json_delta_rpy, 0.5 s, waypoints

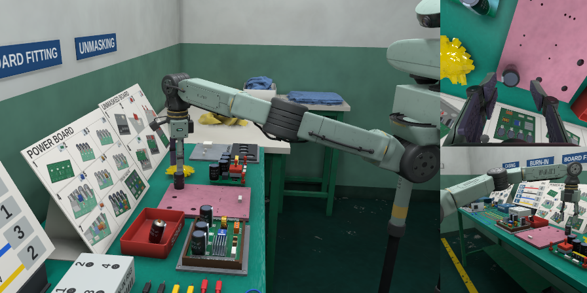R 794 -328 101, 0 0 -100, 1 100 0, 52. Base. Camera 953 814 543, -24 -92 -32, -97 24 1

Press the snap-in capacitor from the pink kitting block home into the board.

{"arm": {"position": {"x": -1.6, "y": -5.0, "z": -10.1}, "rotation": {"roll": 0.0, "pitch": 0.1, "yaw": 1.4}}}
